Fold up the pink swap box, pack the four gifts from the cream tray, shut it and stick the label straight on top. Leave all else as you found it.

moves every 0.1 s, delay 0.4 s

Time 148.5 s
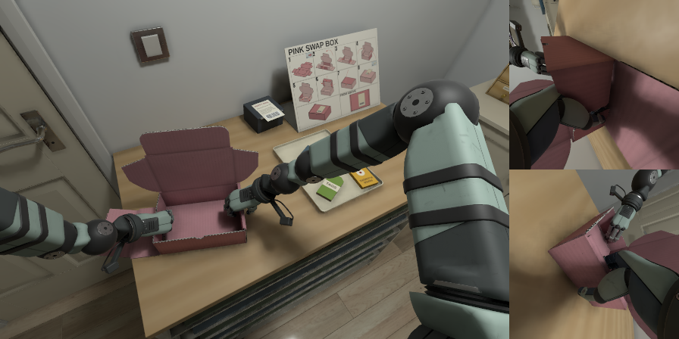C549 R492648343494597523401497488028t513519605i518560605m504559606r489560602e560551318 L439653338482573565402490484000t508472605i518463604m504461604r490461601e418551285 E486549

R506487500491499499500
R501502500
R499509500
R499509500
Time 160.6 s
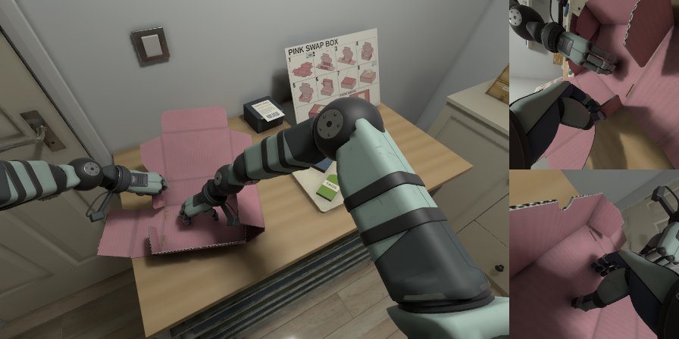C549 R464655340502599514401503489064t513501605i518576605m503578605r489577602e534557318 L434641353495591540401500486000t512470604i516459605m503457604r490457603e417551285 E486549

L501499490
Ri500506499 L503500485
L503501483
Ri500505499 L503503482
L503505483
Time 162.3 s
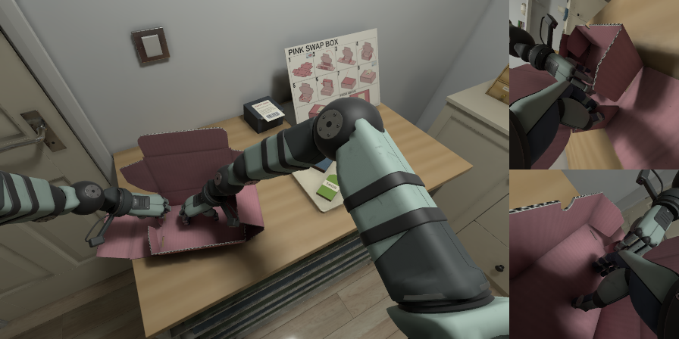C549 R464655340502599514401503489065t513501605i518579605m503578605r489577602e533557318 L437648339496595532401500486000t509469604i516459605m504457604r489457602e418549284 E486549

Lt507484495i499508497r501501500
Lt504484494
Ri501500500
R503498500500501498500t500503500i501499500m500497500r500497500
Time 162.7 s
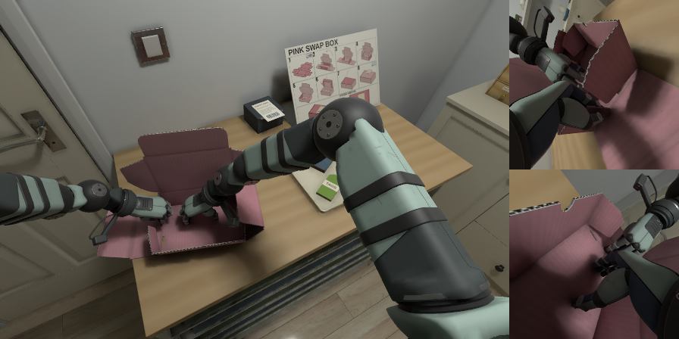C549 R464655340502599514401503489065t513501605i517578606m503578605r489577602e533557318 L438653339497597522401500485000t510470604i518460605m504458603r489457602e417554286 E486549

R505476501500500502500t500506500i501495500m500495500r500496500 Lt504485495i498507497m500501500r500502499
R506458499499502508500t500509500i500491500m500495500r500496500
R509458493497505511500t500504500i500491500m500495500r500496500 Lt504486495
R511467489495508512500t500503500i500497500m500495500r500496500e537488500 Li498507497
R511473486494510513500t500499500i500501500m500499500r500496500e539495500 Li498506497
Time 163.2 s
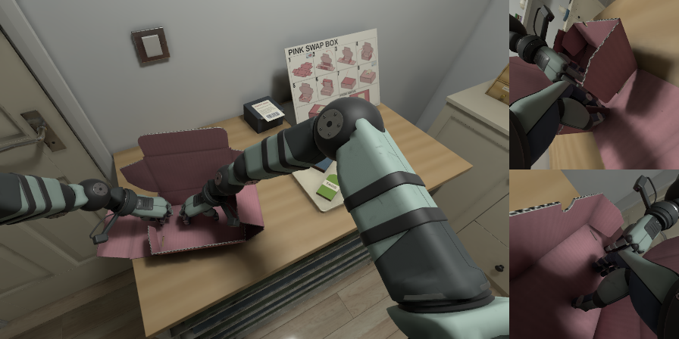C549 R465654340502599514401504489064t513501605i518579606m503577605r489577602e534557318 L438653339497598522401500486000t510470604i519460605m504458603r490457602e418554286 E486549

R512477485493511513500t500504500i500499500m500499500
R512477484493511513500t500500499i500499500m500498500r500499500 L499508497
R508483481496512513500t500499500i500501500m500499500r500499500 L499508497
R501495476500514512500t500505500i500497500m500497500
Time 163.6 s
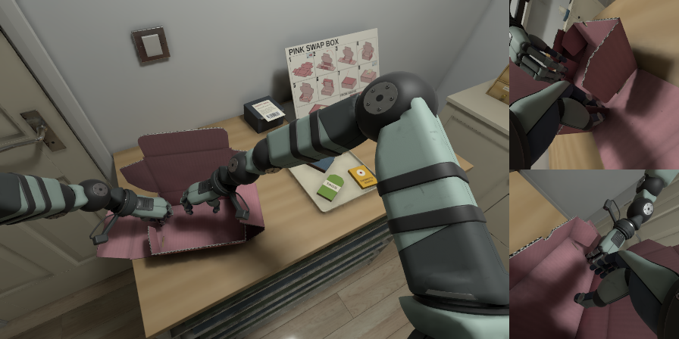C549 R468638337488599510401488496050t513508605i518569606m503571605r489572602e548547317 L438653338497598521401500486000t510470604i519460605m504458604r489458602e418554286 E486549

R497503472502515511500t500502500i500499500m500499500
R495506471503515510500t500504500
R495508472503515510500t500499500
R495513473503515509500
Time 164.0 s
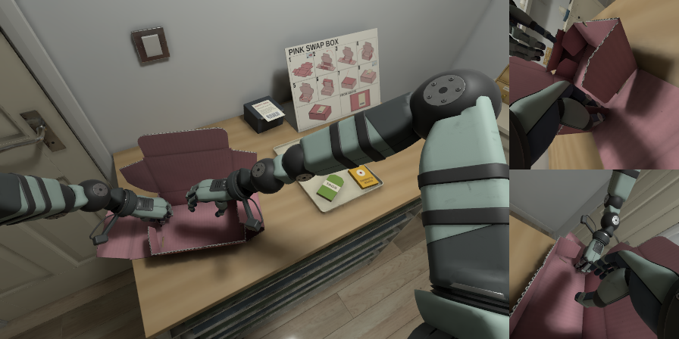C549 R472629329469595506406469515048t513509604i518570606m503569605r489569602e564547315 L438653338497598521401500486000t510470604i518461604m504458604r489458602e418554285 E486549

R496519482503514506500
R496525497502509503500
R496522509501505502500
R496510517e500507501
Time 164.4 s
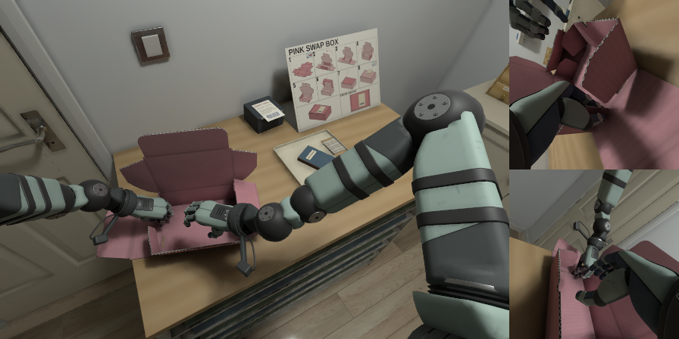C549 R470630318457588518418453533044t513512605i518568606m503568605r489569602e565557319 L438653338497598521401500486000t509470604i517461604m504458604r489458602e418554286 E486549

R496501519e503493500
R496498518 Lt505486496i499505498r500501500
R497498512 L499508497503500501500
R499499506 L499508496510500503500
